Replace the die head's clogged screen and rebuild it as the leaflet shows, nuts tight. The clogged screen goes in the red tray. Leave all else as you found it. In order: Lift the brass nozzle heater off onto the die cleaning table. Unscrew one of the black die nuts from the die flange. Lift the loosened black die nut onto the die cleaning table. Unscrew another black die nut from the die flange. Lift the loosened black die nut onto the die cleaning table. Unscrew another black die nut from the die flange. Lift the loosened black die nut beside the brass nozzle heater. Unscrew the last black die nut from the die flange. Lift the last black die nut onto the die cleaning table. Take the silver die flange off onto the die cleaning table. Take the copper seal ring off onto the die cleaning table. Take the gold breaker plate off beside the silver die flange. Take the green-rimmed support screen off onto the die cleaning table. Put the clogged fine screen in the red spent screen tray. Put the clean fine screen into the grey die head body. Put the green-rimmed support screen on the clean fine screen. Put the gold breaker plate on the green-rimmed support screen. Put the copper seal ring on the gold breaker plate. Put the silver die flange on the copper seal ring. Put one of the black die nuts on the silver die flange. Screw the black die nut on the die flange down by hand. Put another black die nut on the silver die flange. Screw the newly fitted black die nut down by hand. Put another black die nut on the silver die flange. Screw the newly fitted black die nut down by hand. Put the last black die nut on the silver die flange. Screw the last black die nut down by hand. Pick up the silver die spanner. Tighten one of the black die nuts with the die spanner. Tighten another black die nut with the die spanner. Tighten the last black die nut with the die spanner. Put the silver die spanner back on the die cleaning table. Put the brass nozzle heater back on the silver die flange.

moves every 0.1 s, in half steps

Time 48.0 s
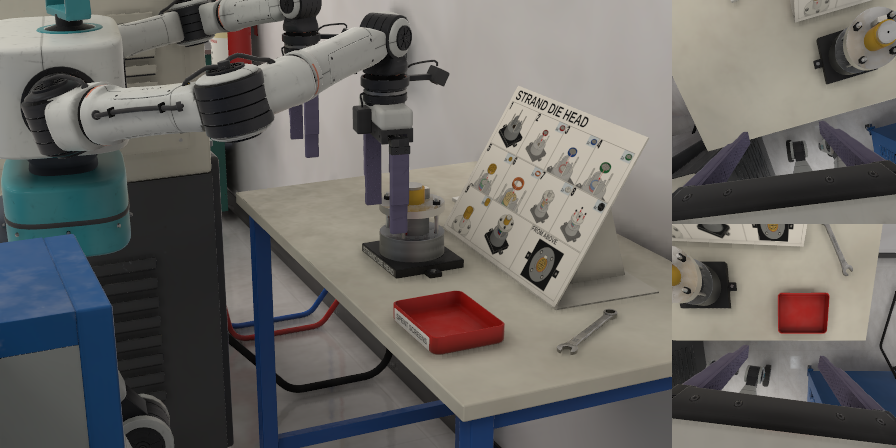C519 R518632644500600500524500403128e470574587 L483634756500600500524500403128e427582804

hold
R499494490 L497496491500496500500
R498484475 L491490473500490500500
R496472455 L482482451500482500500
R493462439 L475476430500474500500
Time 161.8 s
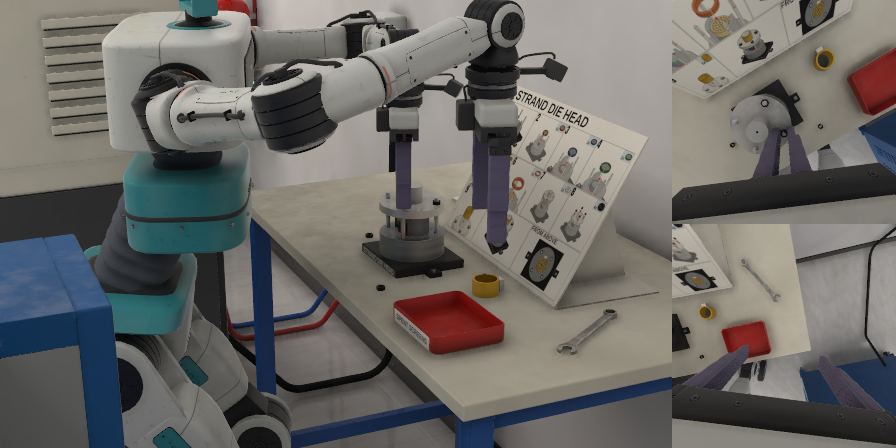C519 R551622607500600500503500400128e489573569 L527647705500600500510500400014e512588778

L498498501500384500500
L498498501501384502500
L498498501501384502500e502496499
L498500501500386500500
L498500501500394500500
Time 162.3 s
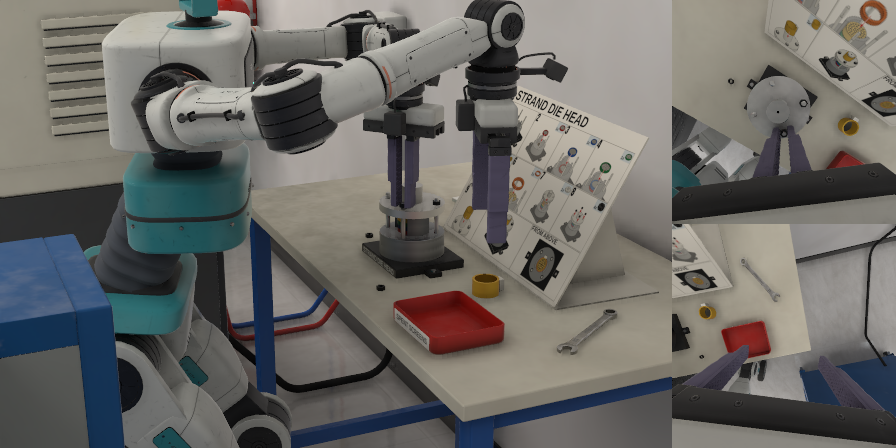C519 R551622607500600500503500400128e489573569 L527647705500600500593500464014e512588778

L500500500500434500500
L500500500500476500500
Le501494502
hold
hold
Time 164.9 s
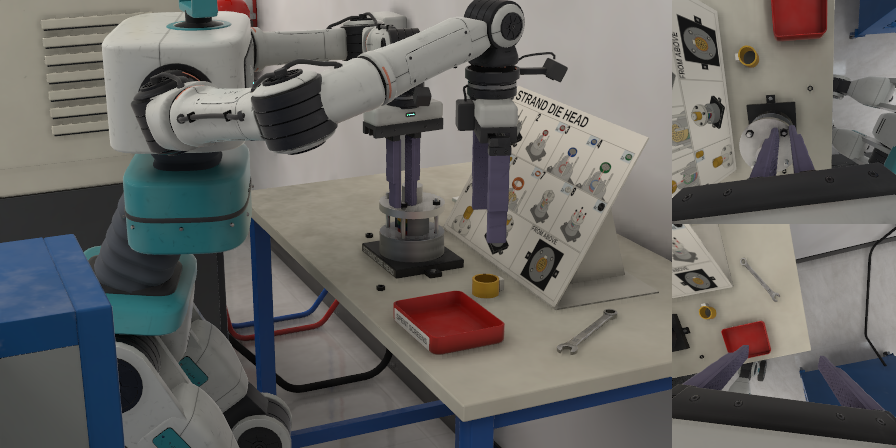C519 R551622607500600500503500400128e489573569 L527647705500600500406500465019e512589778

L500500500499612498500
L500500500499612498500
L500500500500612500500
L500500500500612500500
L500500500500612500500
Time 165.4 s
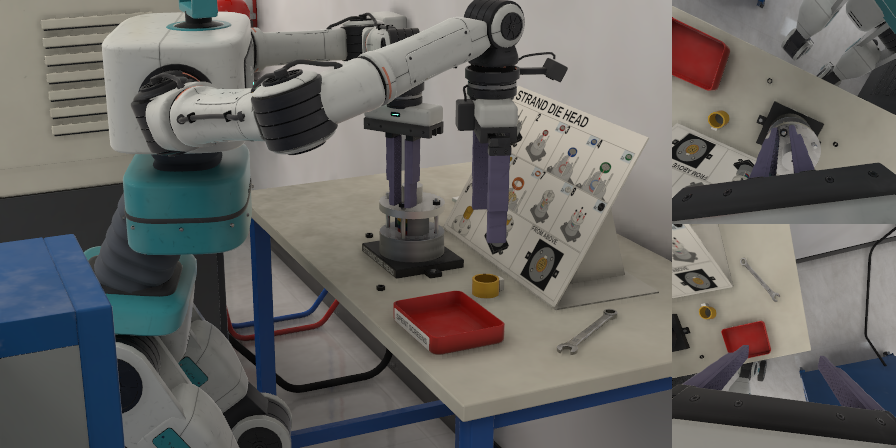C519 R551622607500600500503500400128e489573569 L527647705500600500424500565019e512590778

L500500500500612500500e500498500
L500500500499610498500
L500500500499602498500
L500500500500564500500
L500500500500522500500
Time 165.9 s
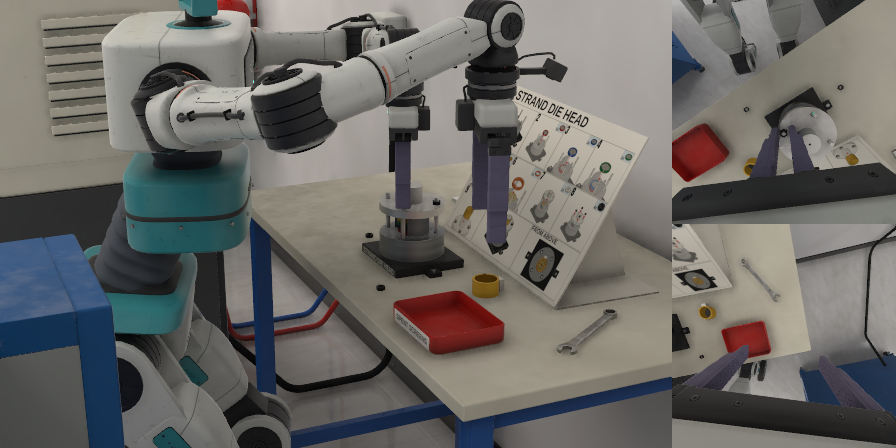C519 R551622607500600500503500400128e489573569 L527647705500600500505500600019e512590778

L500500500500504500500
hold
hold
L500500500500500500481
hold
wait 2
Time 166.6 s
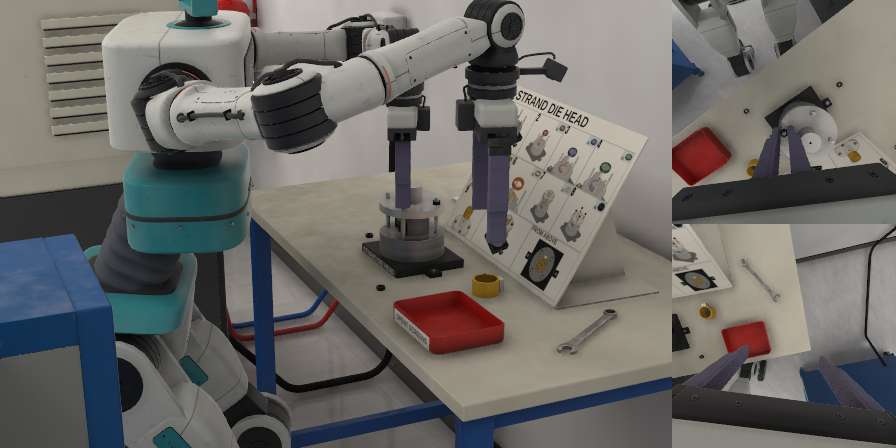C519 R551622607500600500503500400128e489573569 L527647705500600500507500600012e512590778

hold
hold
L500500500500490500500
L500500500500450500500
L500500500500406500500e501492497
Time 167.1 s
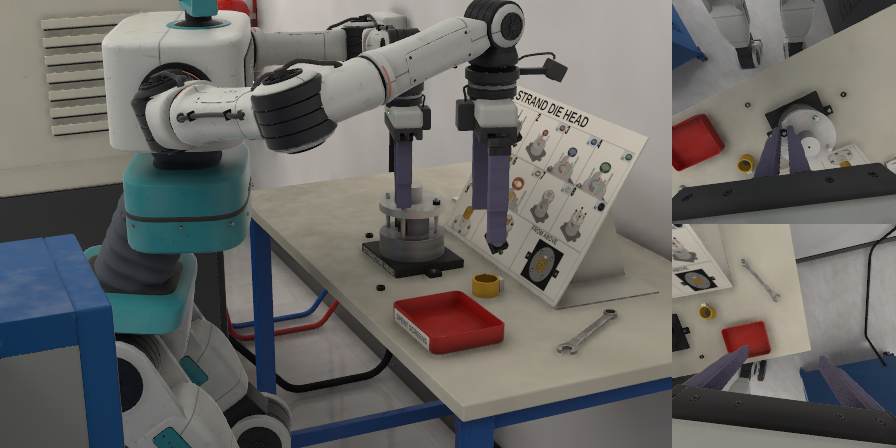C519 R551622607500600500503500400128e489573569 L527647705500600500481500598012e512590778

L500500500500388500500
L500500500500384500500
L500500500500384500500
L500500500500384500500
L500500500501382502500e501494502
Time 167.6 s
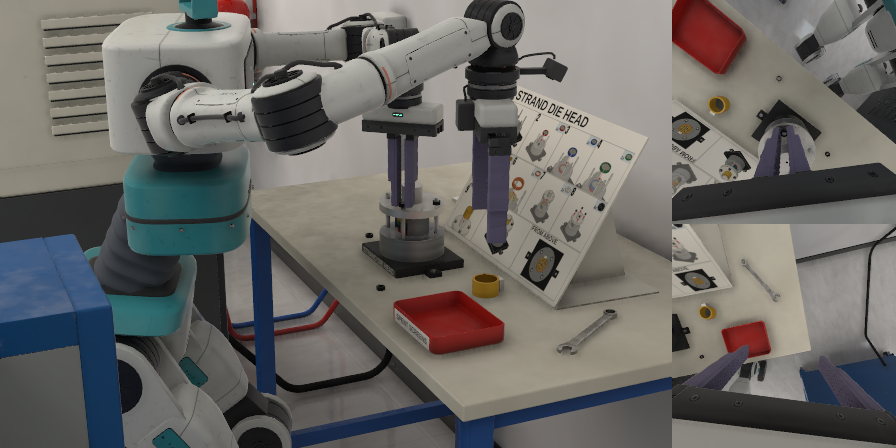C519 R551622607500600500503500400128e489574569 L527647705500600500403500526012e512589778

L500500500501382502500
L500500500500384500500
L500500500500384500500
L500500500500384500500
L500500500500384500500
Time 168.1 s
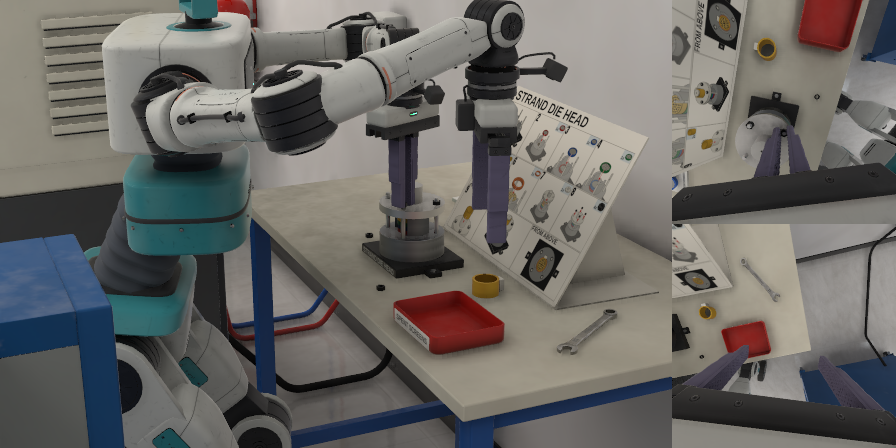C519 R551622607500600500503500400128e489574569 L527647705500600500434500425012e512589778

L500500500500384500500e501494502
L500500500500382500500
L500500500500382500500
L500500500500384500500
L500500500500384500500e501496502
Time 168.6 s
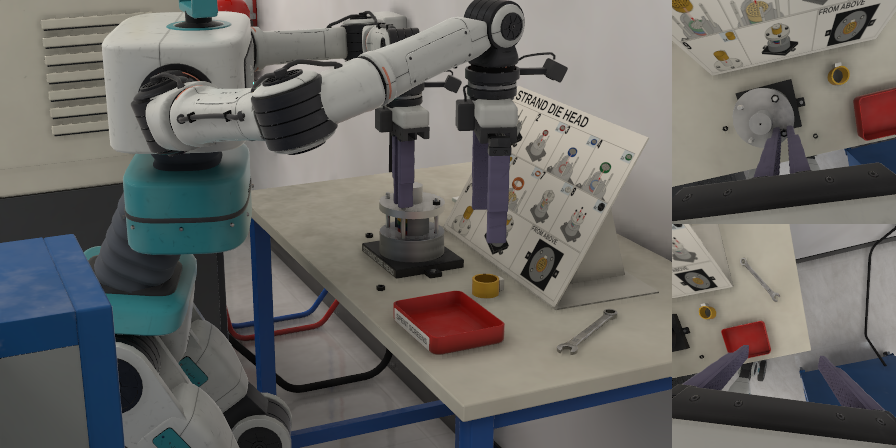C519 R551622607500600500503500400128e489573569 L527646705500600500539500408012e512588778

L500500500500384500500
L500500500500384500500
L500500500500392500500e497494505
L500496500500432500500
L498492501500476500500
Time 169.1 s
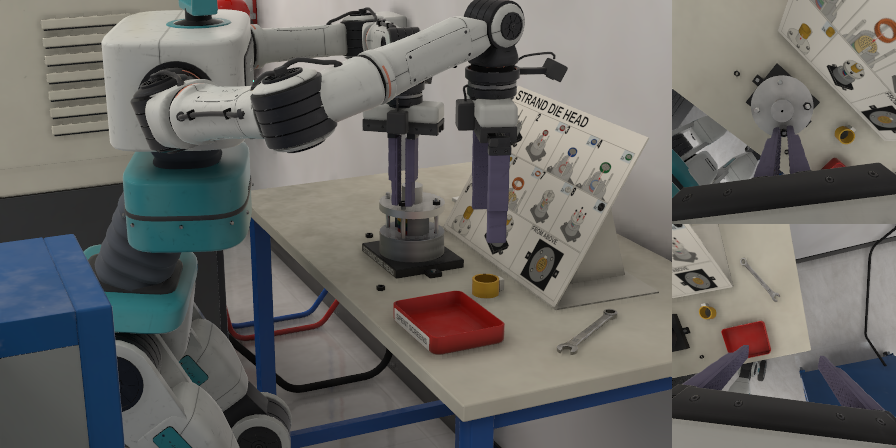C519 R551622607500600500503500400128e489573569 L527646705500600500595500469012e512587778

hold
hold
hold
L500484500
L502466499500504500500
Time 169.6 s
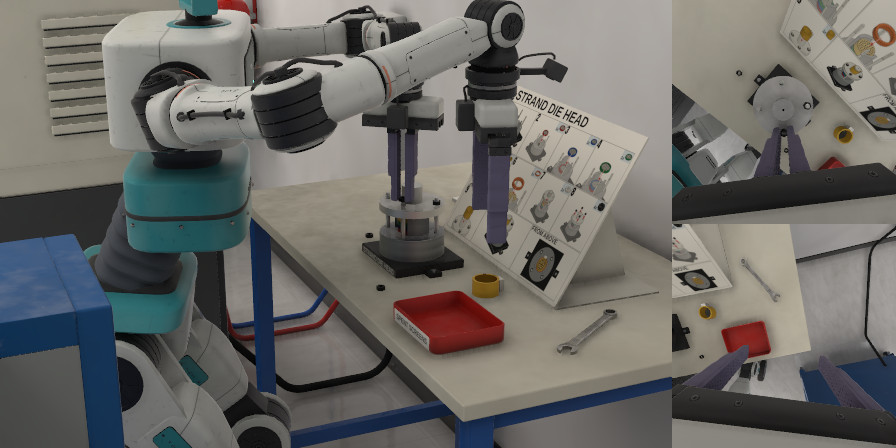C519 R551622607500600500503500400128e489573569 L527643705500600500595500469012e512586778

L504458499500516500500
L511460494500532500500
L537470484500558500500
L562482471500582500500
L577500464500598500500
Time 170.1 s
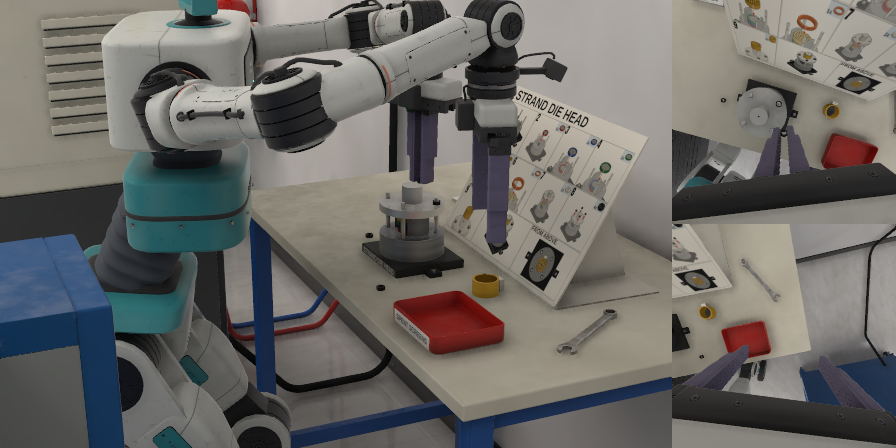C519 R551622607500600500503500400128e489573569 L537635700499600500567501426012e513582772

L580518463499604498500
L571538466499606498500
L558554472499608496500e508520460
L544572481499608496500e506528473
L530586488499608498500e502538480
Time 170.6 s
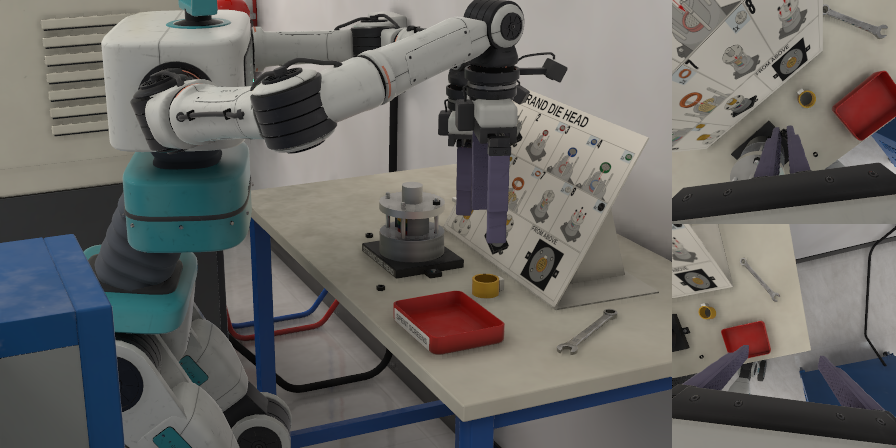C519 R551622607500600500503500400128e489573569 L553649693499600500471500404012e516587759

L515600493499606498500e499548492
L505604496499602498500e497544499
L502592499499586498500
L500570500499566498500
L500544500500538500500
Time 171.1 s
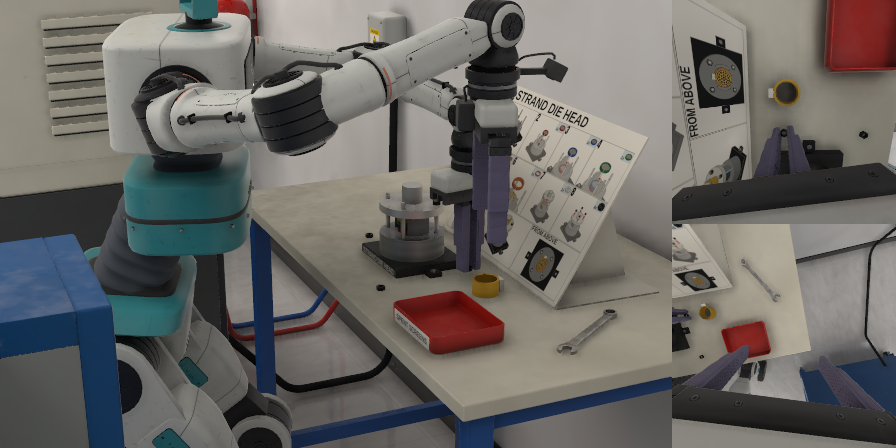C519 R551622607500600500503500400128e489574569 L554673692500600501412500453012e516599757

L500528500500514500500
L500512500
hold
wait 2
L500500500500500500510
L500500500500500500507
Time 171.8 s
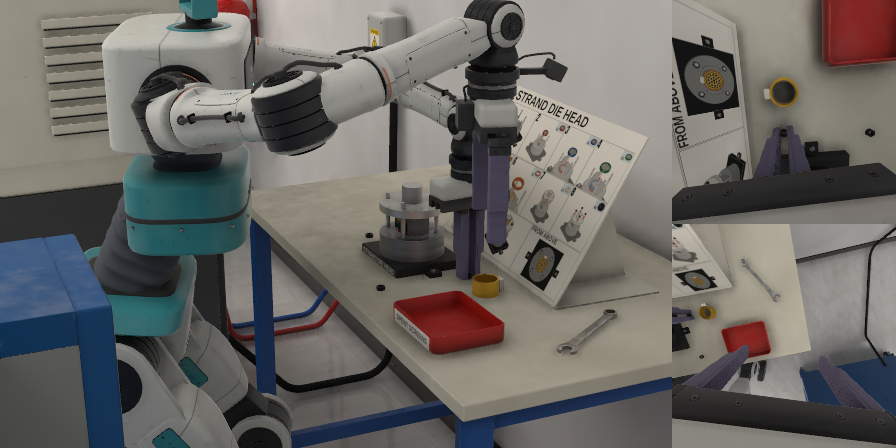C519 R551622607500600500503500400128e489574569 L554675692500600500410500456012e516600757

hold
hold
L500494500500504500500
L500480500500508500500
L500460500500528500500
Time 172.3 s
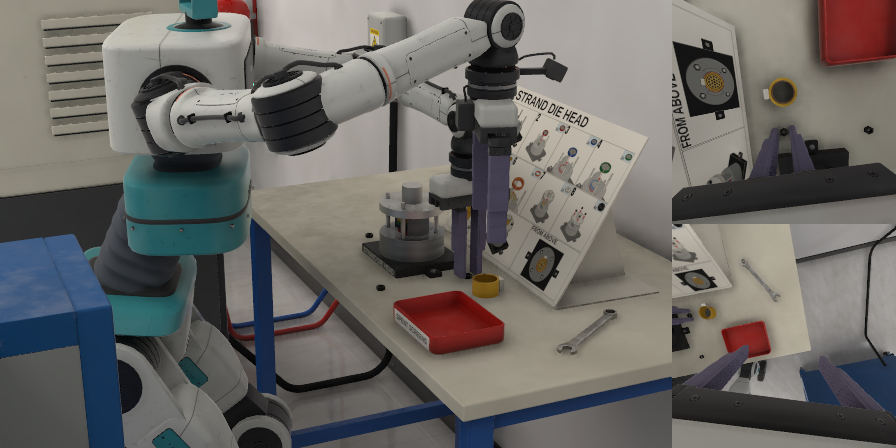C519 R551622607500600500503500400128e489574569 L554673692500600500409500459019e516600757

L500442500500558500500
L500430500500580500500
L500422500500594500500e504454499
Re497492499 L499418503500600500500e503450501
L497420503500600500500e501454502
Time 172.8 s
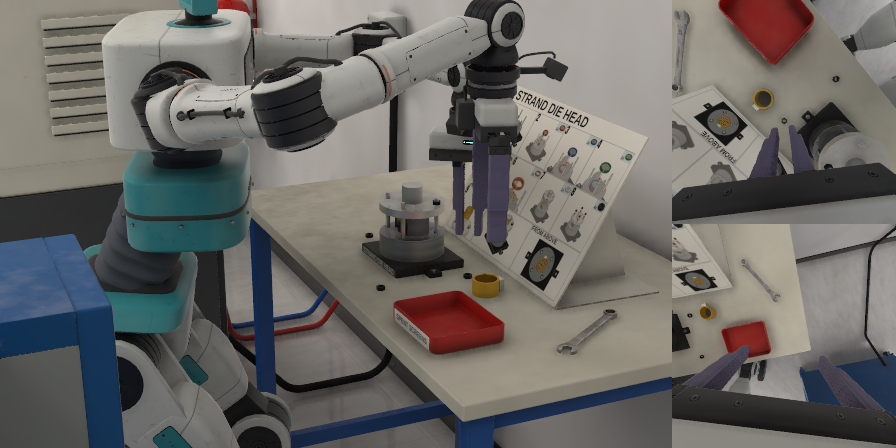C519 R551622607500600500503500400128e489572569 L554653693501600500406501533019e516589758

L492428509501600502500
L490434516500602500500
L485444526500602500500
L478456535500600500500
L469474546500600500500e488490554
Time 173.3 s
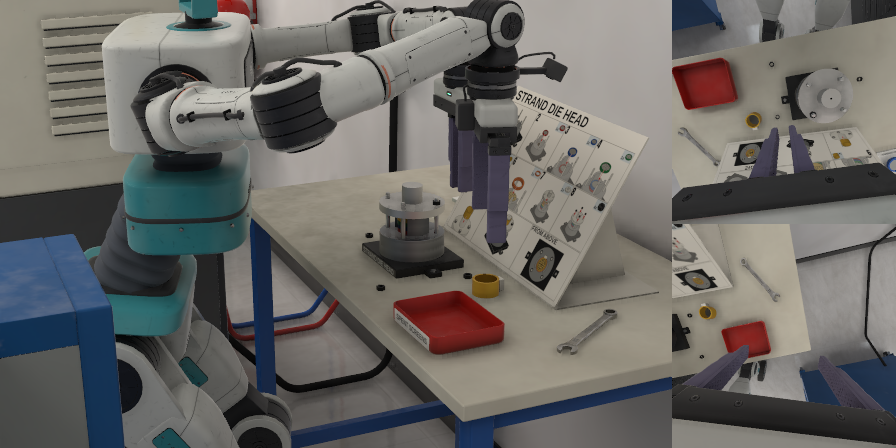C519 R551622607500600500503500400128e489573569 L550636698500600500474501596019e515582764

L461490559500600500500e484496566
L463506559503598501500e481508565
L472526543501592502500e486520547
L483538525501570502500
L492542509501538502500
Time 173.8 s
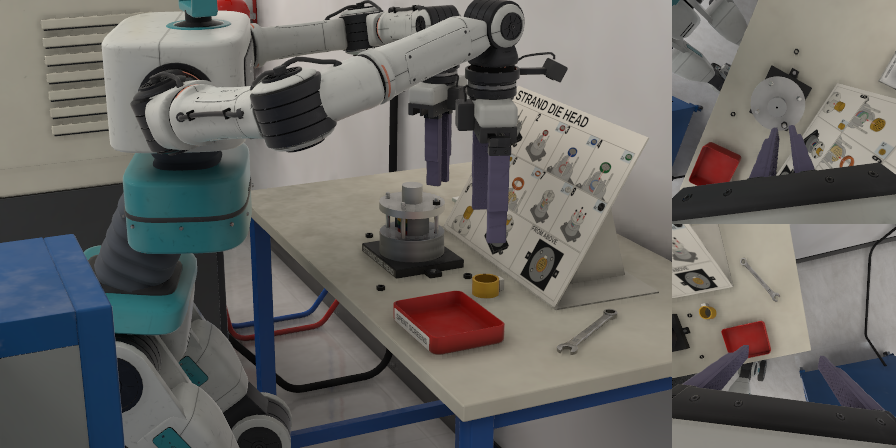C519 R551622607500600500503500400128e489573569 L542640711500600500556500583019e511585779

L498542501501514502500
L500540500
L500528500
L500512500
hold
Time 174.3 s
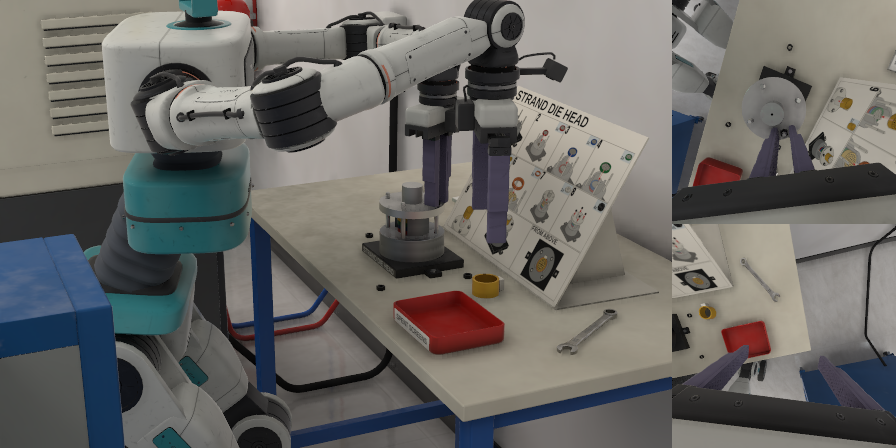C519 R551622607500600500503500400128e489573569 L542648711500600500561500579019e511589779

hold
L500500500500500500481
hold
hold
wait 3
L500500500500492500500
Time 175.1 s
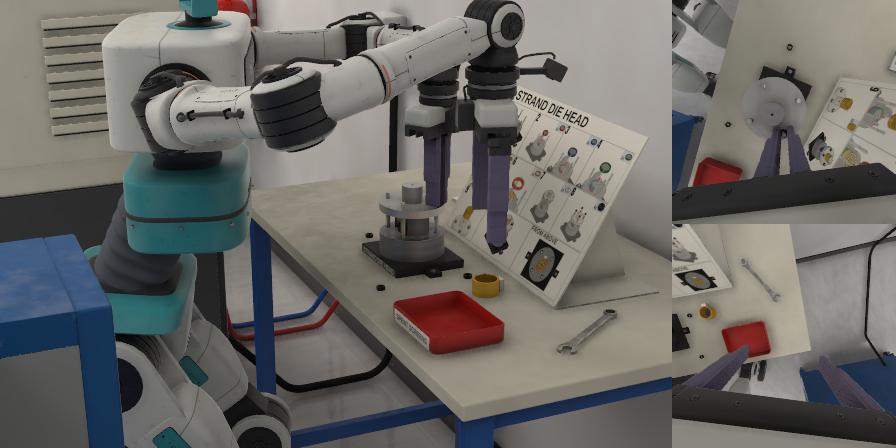C519 R551622607500600500503500400128e489573569 L542648711500600500561501579012e511589779

L500500500502454499500
L500500500502412499500e501494502
L500500500499392498500
L500500500499390498500
L500500500500390500500
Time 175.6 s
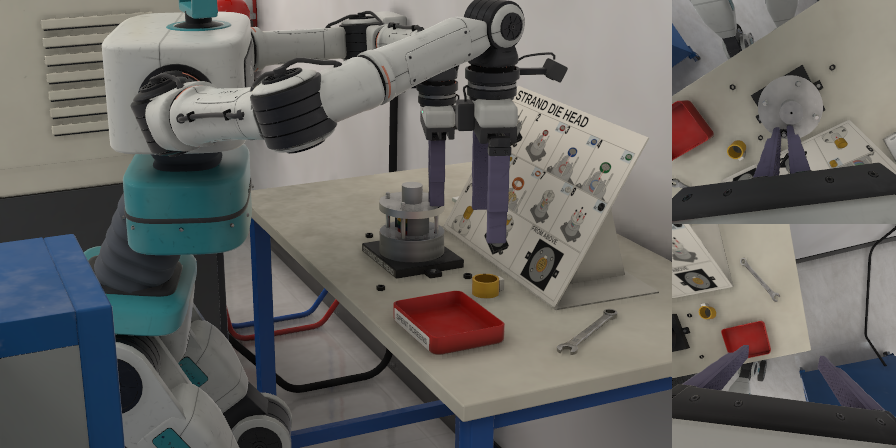C519 R551622607500600500503500400128e489573569 L542648711500600500488500599012e511589779

L500500500501390502500
L500500500500388500500e502492499
L500500500500388500500
L500500500500390500500
L500500500501390502500
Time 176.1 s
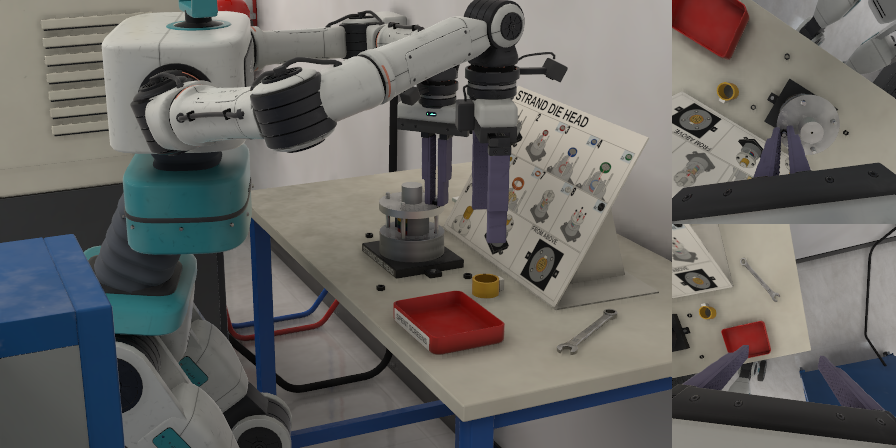C519 R551622607500600500503500400128e489573569 L542648711500600500407500538012e511589779

L500500500501390502500
L500498500500390500500e501494502
L500498500500390500500
L500500500500388500500
L500498500500388500500
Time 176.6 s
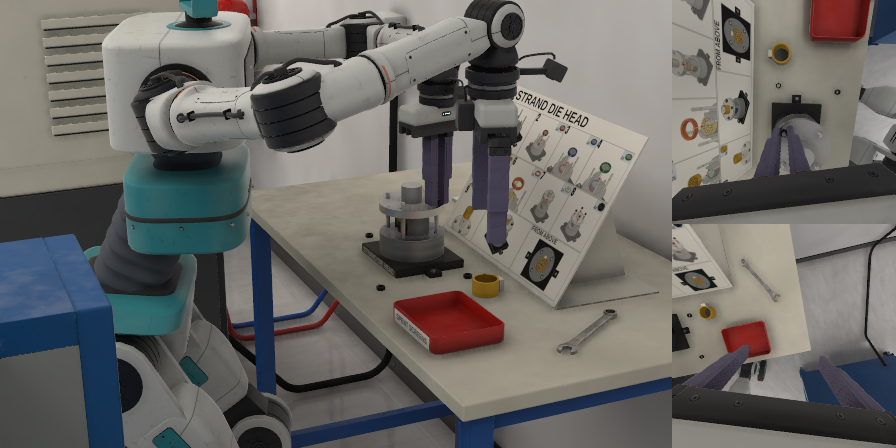C519 R551622607500600500503500400128e489573569 L542648711500600500422500438012e511589779

L500498500500390500500
L500498500500390500500e501494502
L500498500500390500500
L500498500500390500500
L500498500500390500500
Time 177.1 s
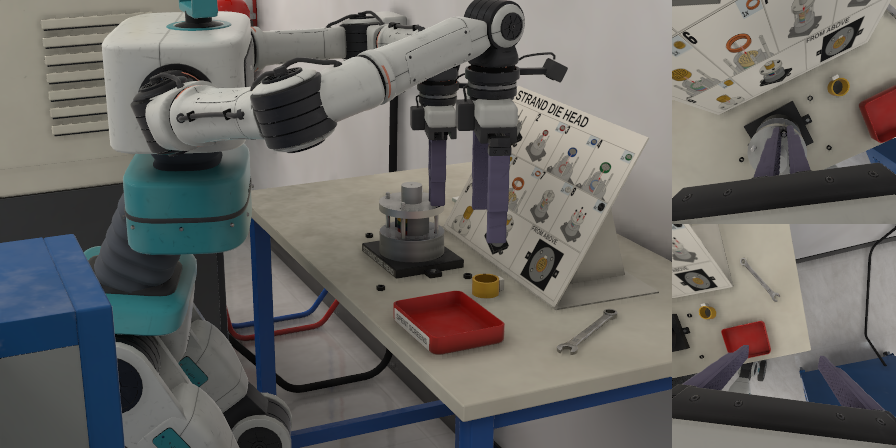C519 R551622607500600500503500400128e489573569 L542648711500600500516500401012e511589779

L500498500498388501500
L500498500498388501500e499494504
L500498500500390500500
L500498500500390500500
L499498498500390500500
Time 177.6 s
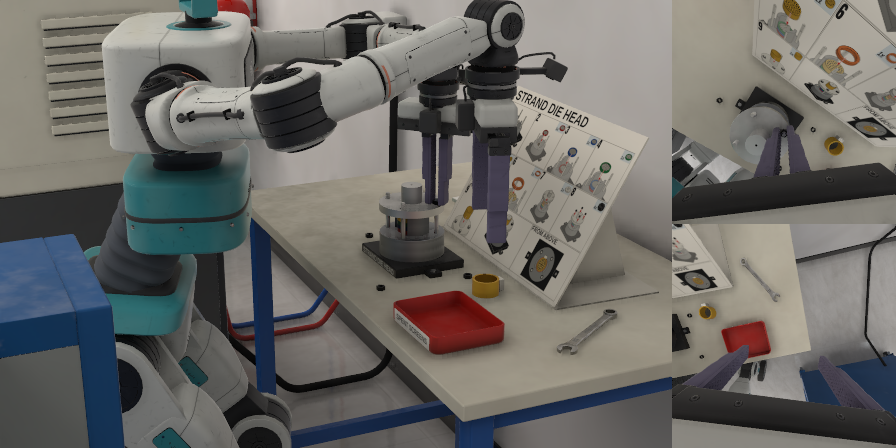C519 R551622607500600500503500400128e489573569 L542648711500600500594500466012e511589779

L499498498500398500500
L499498498500436500500
hold
hold
L500500500499500498500
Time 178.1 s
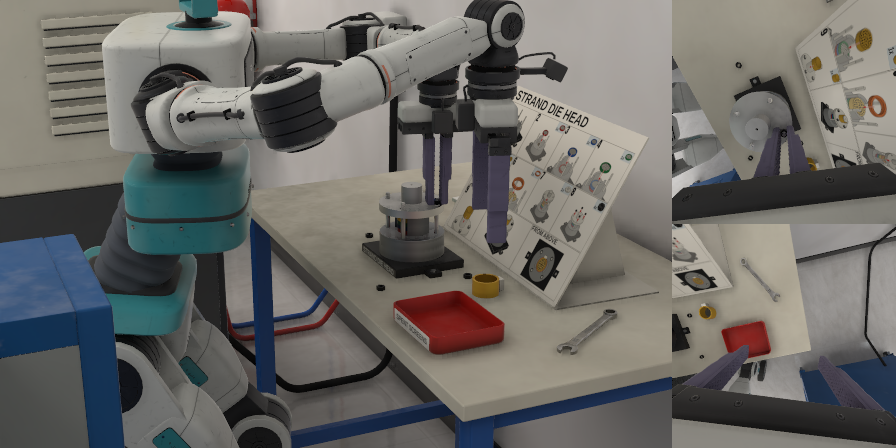C519 R551622607500600500503500400128e489573569 L542648711500600500599500515012e511589779

hold
L500500500500500500500
hold
L499500498500500500510
L499500498500500500507
hold
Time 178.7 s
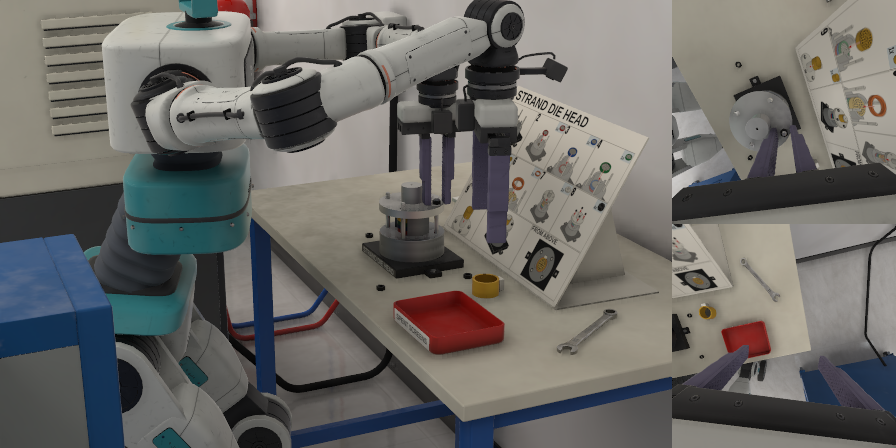C519 R551622607500600500503500400128e489573569 L542648711500600500599500515022e511589779

hold
L501500502500508500500
L501500502500550500500e501492502
L500500500500592500500
L500500500500610500500
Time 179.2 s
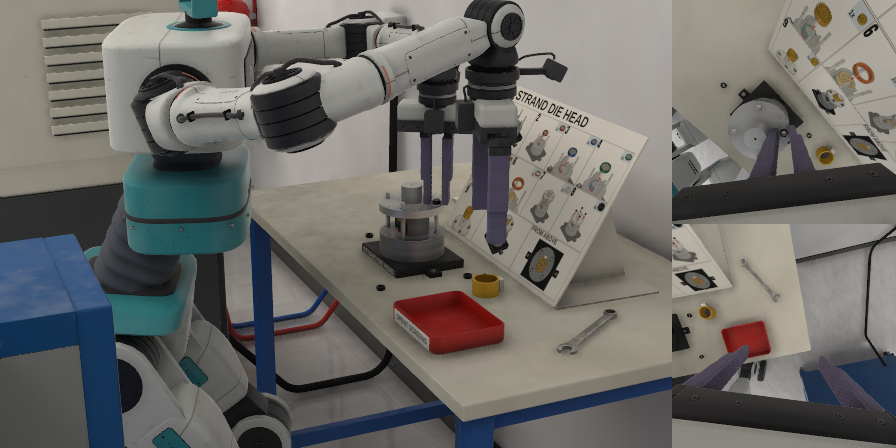C519 R551622607500600500503500400128e489573569 L542648711500600500595500468019e511588779

L500500500500616500500
L500500500500616500500
L500500500500616500500e502492499
L500500500500616500500
L501500502500616500500
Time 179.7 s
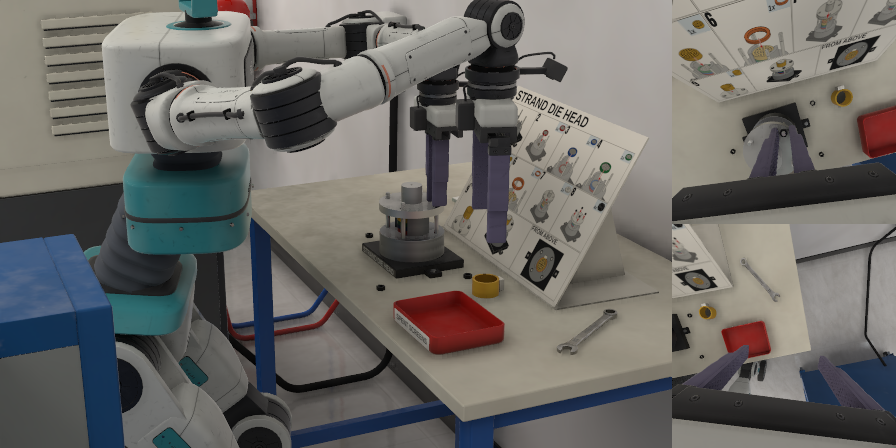C519 R551622607500600500503500400128e489573569 L542648711500600499513499401019e511588779

L500500500500614500500
L500500500502614499500
L500500500502616499500e501496497
L500500500500616500500
L500500500500616500500
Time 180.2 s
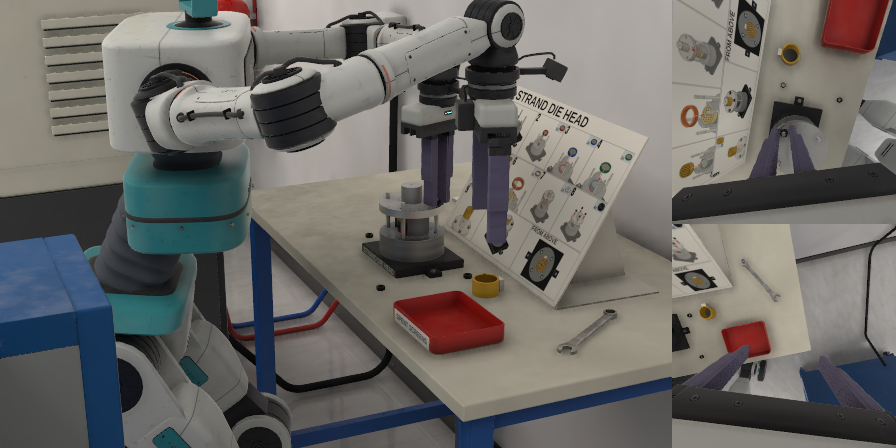C519 R551622607500600500503500400128e489573569 L542648711500600500417500444019e511589779

L500500500500616500500
L500500500500616500500e501494502
L500500500500614500500
L500500500500614500500
L500500500500616500500
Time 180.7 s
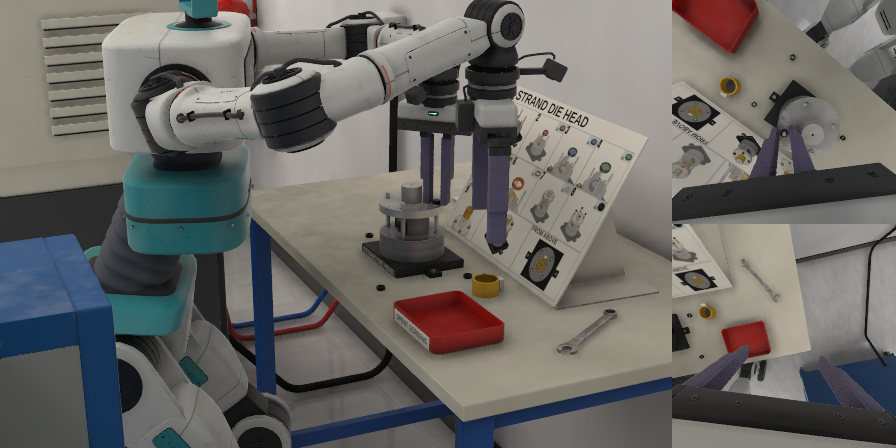C519 R551622607500600500503500400128e489573569 L542648711500600500413499549019e511589779

L500500500500616500500
L500500500499616498500e499494504
L500500500499616498500
L500500500500616500500
L500500500500616500500
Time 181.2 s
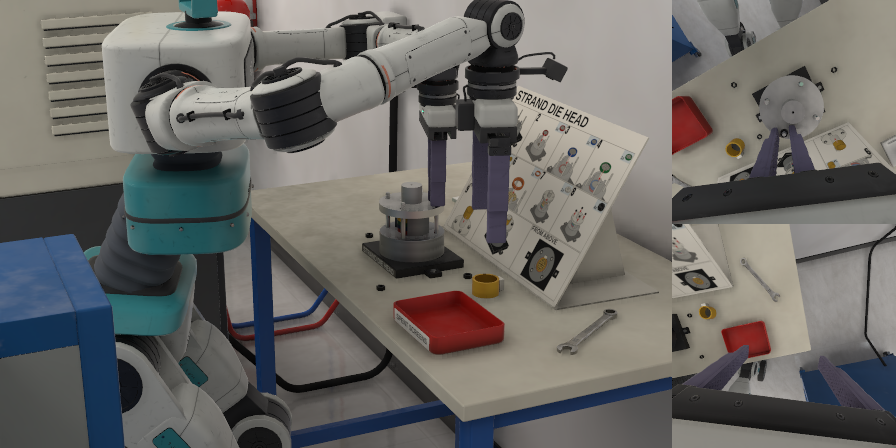C519 R551622607500600500503500400128e489573569 L542648711500600500505500600019e511589779

L500500500500614500500
L500500500500614500500e501494502
L500500500500608500500
L500500500500566500500
L500500500500522500500
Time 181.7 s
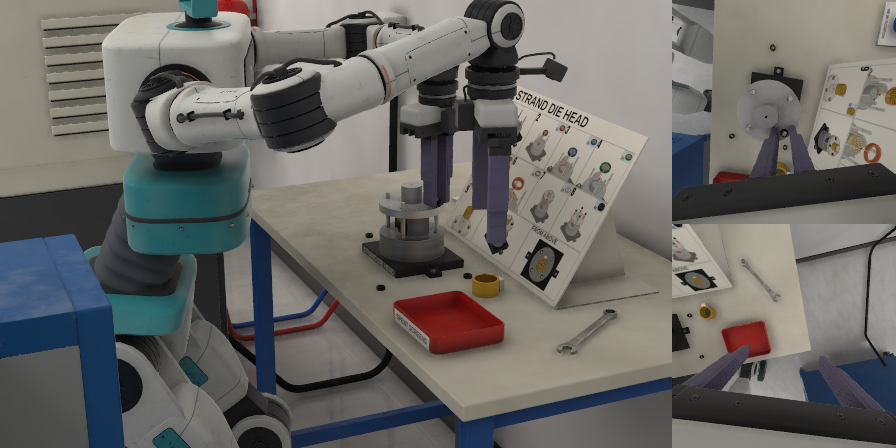C519 R551622607500600500503500400128e489573569 L542648711500600500578500563019e511589779

hold
hold
L500500500500500500481
hold
hold
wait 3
